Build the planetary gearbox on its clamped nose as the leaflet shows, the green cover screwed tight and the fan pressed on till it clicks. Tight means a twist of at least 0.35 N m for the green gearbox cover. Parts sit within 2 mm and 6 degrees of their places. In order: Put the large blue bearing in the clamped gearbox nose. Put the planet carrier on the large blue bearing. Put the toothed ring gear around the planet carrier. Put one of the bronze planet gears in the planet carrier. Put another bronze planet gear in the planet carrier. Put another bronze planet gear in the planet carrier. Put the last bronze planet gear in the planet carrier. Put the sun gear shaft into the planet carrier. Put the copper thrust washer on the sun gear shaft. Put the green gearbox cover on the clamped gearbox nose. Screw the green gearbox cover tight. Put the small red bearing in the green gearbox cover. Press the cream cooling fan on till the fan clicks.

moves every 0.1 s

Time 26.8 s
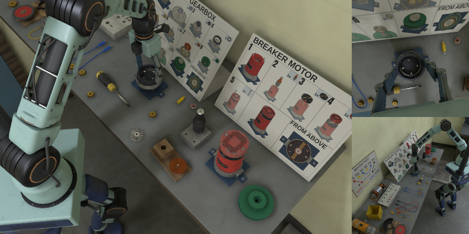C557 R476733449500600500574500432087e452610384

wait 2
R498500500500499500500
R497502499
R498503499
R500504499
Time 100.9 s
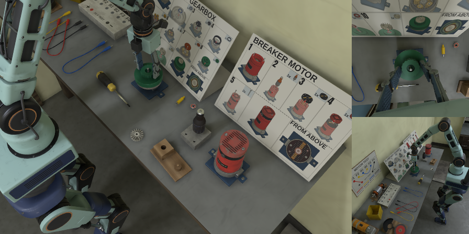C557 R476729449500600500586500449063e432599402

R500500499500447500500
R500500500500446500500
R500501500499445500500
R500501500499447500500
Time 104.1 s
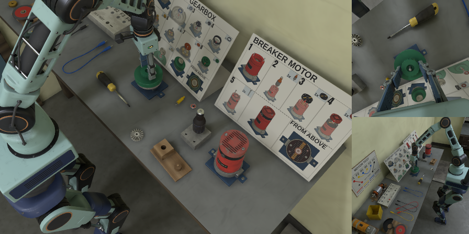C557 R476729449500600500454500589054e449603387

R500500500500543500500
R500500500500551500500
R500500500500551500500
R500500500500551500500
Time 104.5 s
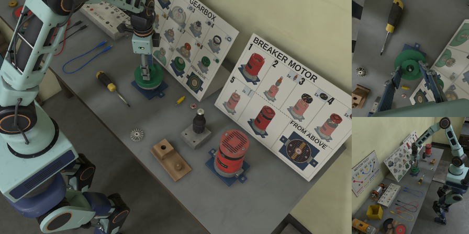C557 R476729449500600500522500597053e444601392

R500500500501551500500
R500500500501551500500
R500500500501551500500
R500500500501552500500
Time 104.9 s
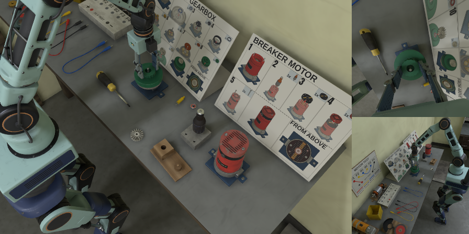C557 R476729449500600500584500554053e439600396

R500500500500552500500
R500500500500551500500
R500500500500551500500
R500500500500551500500
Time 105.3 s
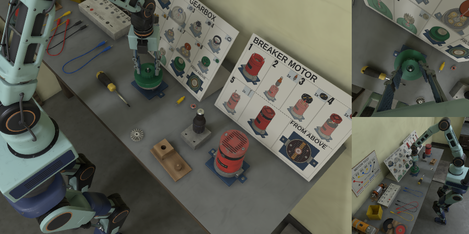C557 R476730449500600500598500478053e435599400

R500500500500550500500
R500500500500551500500
R500500500500551500500
R500500500500551500500
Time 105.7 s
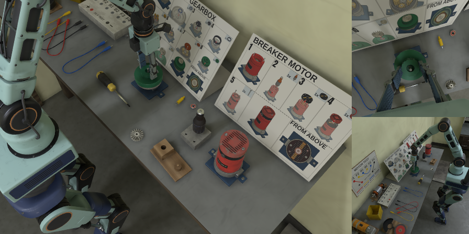C557 R476730449500600500554500416053e431599404

R500500500500551500500
R499500500500551500500
R499500500500550500500
R499500500500551500500
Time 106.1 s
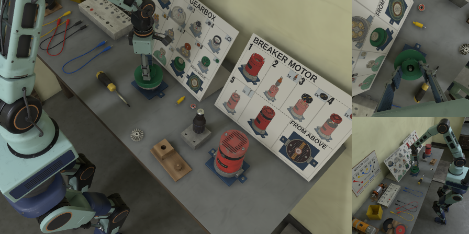C557 R476730449500600500480500402053e426599409

R499500501500551500500
R499500501500550500500
R499500501501552500500
R499500501501551500500
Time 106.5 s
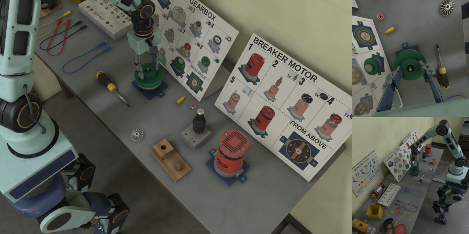C557 R476730449500600500417500444053e422600413

R499500501500548500500
R499500501500537499500
R499500501500523499500
R499500501500513500500
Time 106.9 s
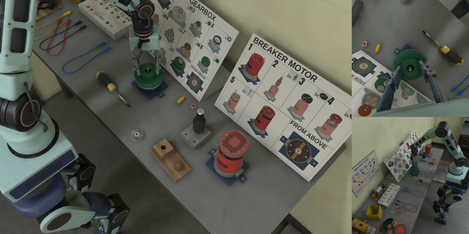C557 R476730449500600500400500497053e419602417

R499500501500505500510
hold
R499500501500500500500
hold
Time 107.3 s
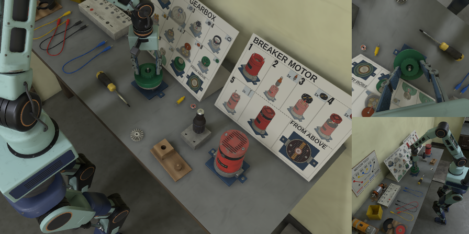C557 R476730449500600500400500502064e418602417

R501500499500496499500
R501500499500477500500
R500500500500457500500
R500500500500448500500
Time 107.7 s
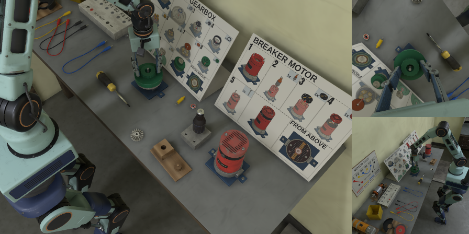C557 R476730449500600500405500470064e420601415

R500500500500445500500
R500500500500447500500
R501500500500446500500
R500499500500445500500
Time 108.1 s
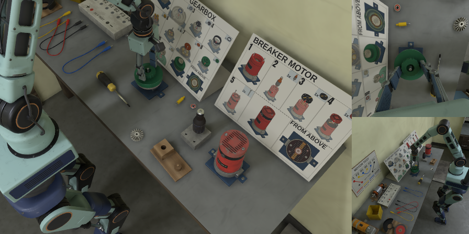C557 R476730449500600500458500409064e425600410

R500499500500447500500
R500500500500447500500
R500501500499446500500
R500500499499446500500
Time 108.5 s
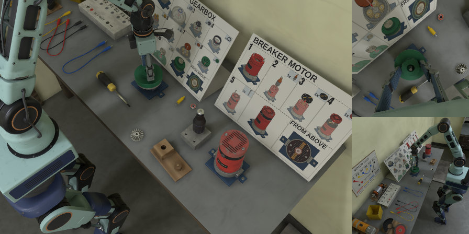C557 R476730449500600500538500407064e430599405

R500500500500446500500
R500500500500447500500
R500500500500446500500
R500500500499445500500
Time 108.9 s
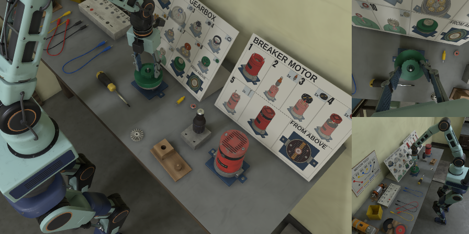C557 R476730449500600500593500465064e434599401

R500500499499446500500
R500501500500446500500
R500501500500447500500
R500500500500446500500
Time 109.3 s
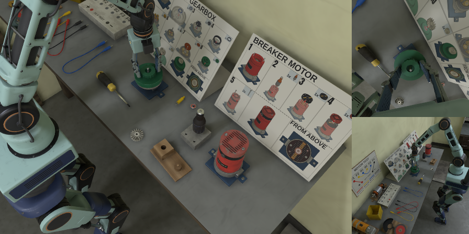C557 R476730449500600500589500545064e439600397

R500499500500446500500
R501500500500446500500
R500501500499446500500
R500500500499446500500
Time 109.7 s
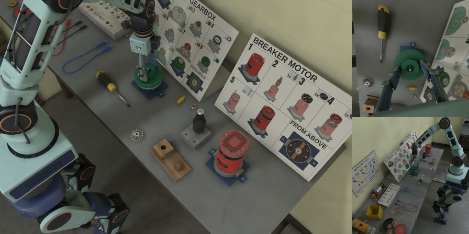C557 R476730449500600500529500596064e444601392

R500500500500446500500
R500500499500446500500
R500500499500449500500
R500500500500462500500
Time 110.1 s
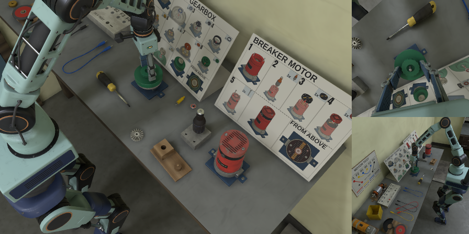C557 R476730449500600500450500587064e449603387

R500501500500477500500
R500500500500488500500
R500500500500494500500
hold
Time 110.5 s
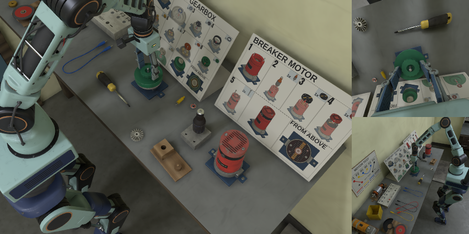C557 R476730449500600500431500572064e451604385

hold
R500500500500501500460
R500500500500500500460
R500500500500500500460
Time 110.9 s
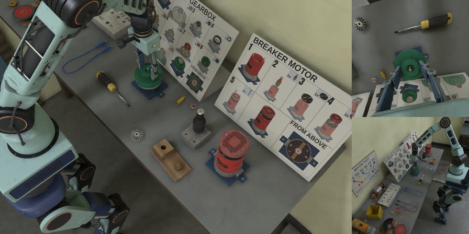C557 R476730449500600500431500572056e451604385

R501500500500500500490
R500500500500500500490
R500500500500500500490
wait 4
R500500500500508500500
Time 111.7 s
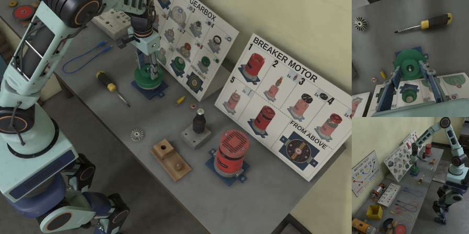C557 R476730449500600500431500572055e451604385

R500500500500518500500
R500500500500533500500
R500500500500545500500
R500500500500551500500
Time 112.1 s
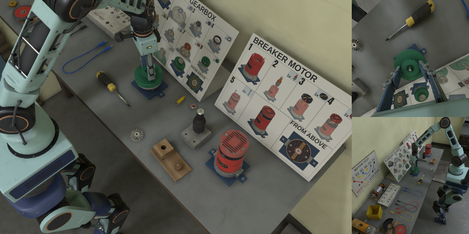C557 R476730449500600500470500595055e448603389

R500500500501552500500
R500500500501552500500
R500500500501552500500
R500500500501552500500
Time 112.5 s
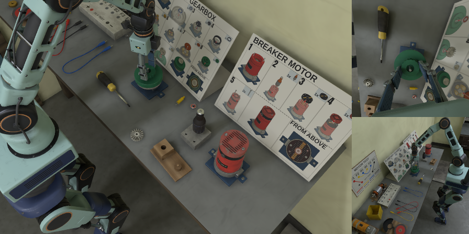C557 R476730449500600500548501588055e443601393

R500500500501551500500
R500500501501551499500
R500500501500552499500
R500500501500552499500
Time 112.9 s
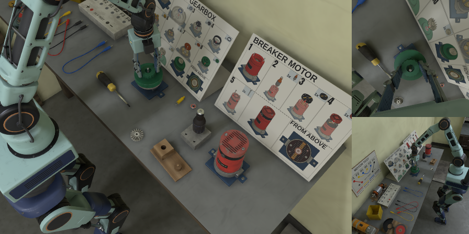C557 R476730449499600500596501528055e438600398

R500500501500551499500
R500500501501552499500
R500500501501552499500
R500500501500551500500
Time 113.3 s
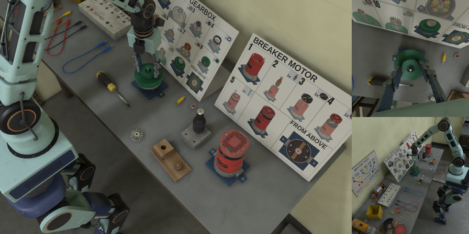C557 R476730449500600500588500452055e434599402

R499500501500552500500
R499500501500552500500
R499500501500552500500
R499500501500552500500
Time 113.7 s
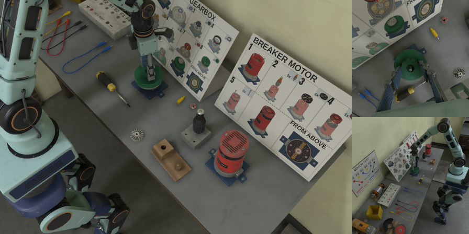C557 R476730449500600500528500404055e429599406

R499500501500552500500
R499500501500551500500
R499500501500552500500
R499500501500552500500
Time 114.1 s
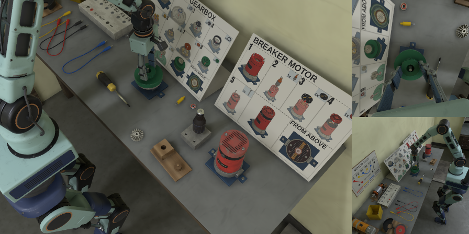C557 R476730449500600500450500413055e425600411

R499500501501552500500
R499500501501552500500
R499499501500549500500
R499499501500537499500
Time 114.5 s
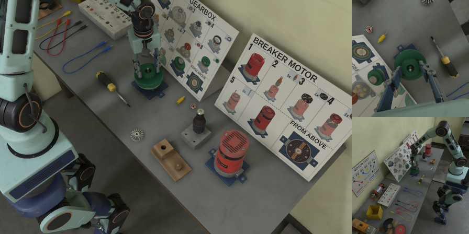C557 R476730449500600500404500473055e420601415

R499499501500523499500
R499499501500513500500
R499499501501506500510
R499499501501502500508
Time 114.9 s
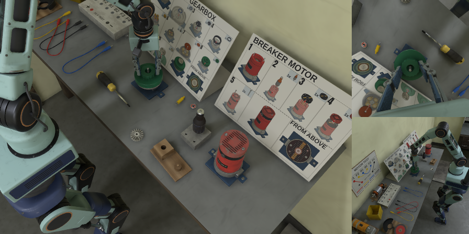C557 R476730449500600500400500497056e419602417

hold
hold
R500501500499496500500
R500501500499477500500
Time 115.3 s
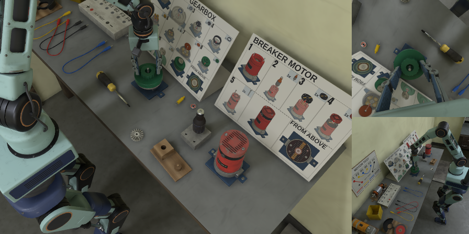C557 R476730449500600500400500495063e419602417

R500500500500457500500
R501500499500448500500
R500500499500446500500
R500500500500446500500
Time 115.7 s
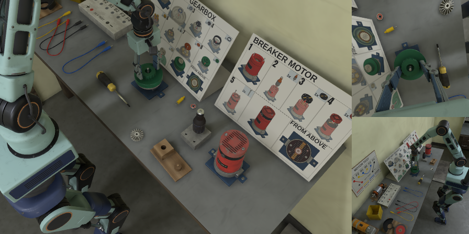C557 R476730449500600500429500429063e423600412

R500500500500446500500
R500500500500447500500
R500500500500446500500
R500500500500446500500
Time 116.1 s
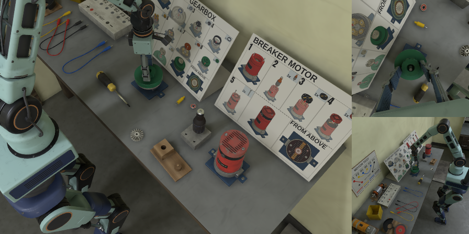C557 R476730449500600500503500400063e428599407

R500500500500446500500
R500500500500446500500
R500500500500446500500
R500500500499446500500
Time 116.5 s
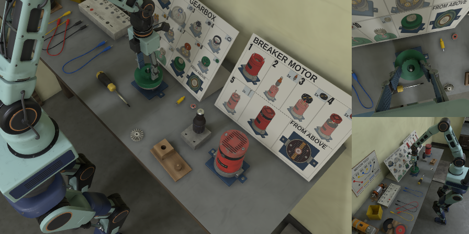C557 R476730449500600500575500434063e432599403

R500500499499445500500
R501500500500447500500
R500500500500446500500
R500500500500447500500
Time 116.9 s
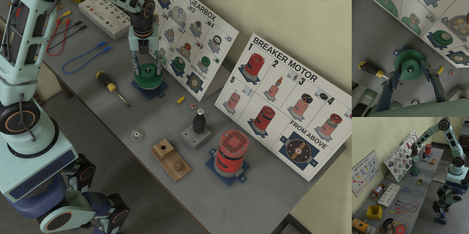C557 R476730449500600500599500510063e437600399

R500500500500446500500
R500500499500446500500
R500500500499446500500
R500500500499446500500
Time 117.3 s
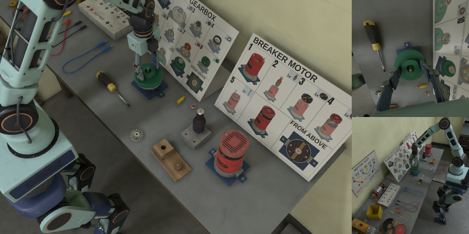C557 R476730449500600500560500580063e442601394

R501501500500447500500
R500500499500447500500
R500500500500447500500
R500500501500445500500
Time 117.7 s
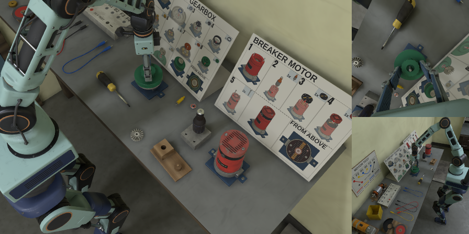C557 R476730449500600500482500598063e447603389

R500500500500449500500
R500500499500462500500
R500500500500476500500
R500501500500488500500
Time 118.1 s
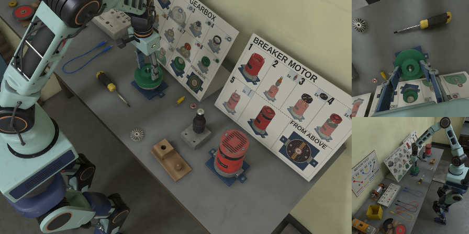C557 R476730449500600500430500572063e451605385

R500501500500495500500
hold
hold
R500500500500500500460
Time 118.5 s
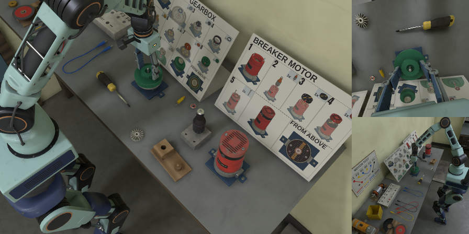C557 R476730449500600500427500568063e452605385

R500500500500500500460
R500500500500500500460
R500500500500500500460
R500500500500500500490
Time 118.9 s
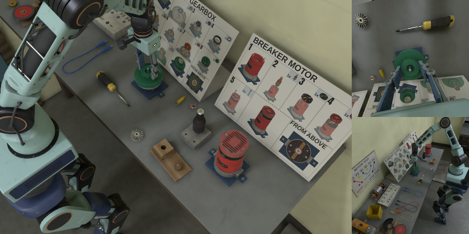C557 R476730449500600500427500568054e452605385

R500500500500500500490
R500500500500500500490
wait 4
R500500500500523500500
R500500500500545501500
R500500500500553501500
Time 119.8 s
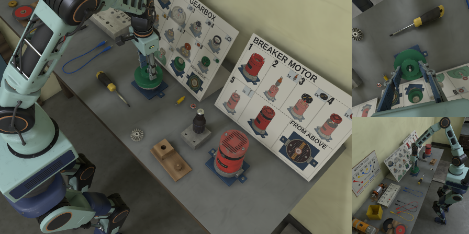C557 R476730449500600500453500589053e450604387

R500500500500553500500
R500500500500554500500
R500500500501554500500
R499500500500553499500
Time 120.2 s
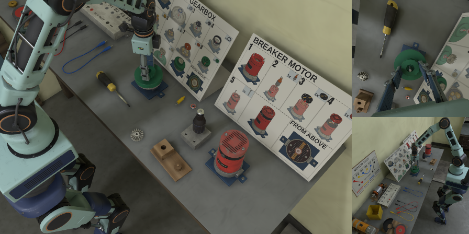C557 R476730449499600500532500595053e444602392

R499500501500553499500
R499500501501553500500
R500500501501553500500
R500500501500553499500
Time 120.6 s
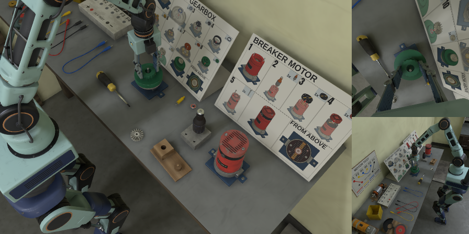C557 R476730449499600500591501541053e439600397

R500500501500553499500
R500500501500553499500
R500500501501553499500
R500499501501554499500
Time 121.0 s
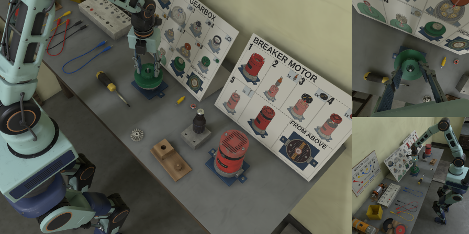C557 R476730449500600500593500463053e435600401

R500499501500554500500
R500499501500553500500
R500499501500553500500
R500499501500554500500
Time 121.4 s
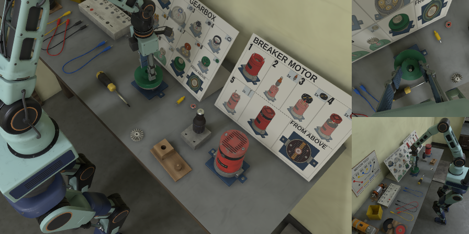C557 R476730449500600500538500407053e430599406

R500499501500554500500
R500499501500552500500
R500499501500551500500
R500499501500539499500
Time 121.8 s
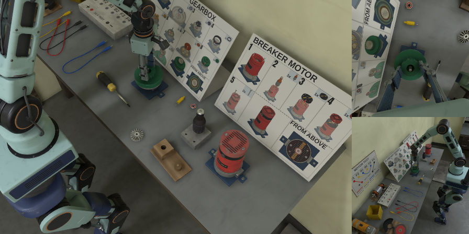C557 R476730449500600500460500408053e426600410

R500499501500524499500
R500499501501514500500
R500499501501508500500
hold
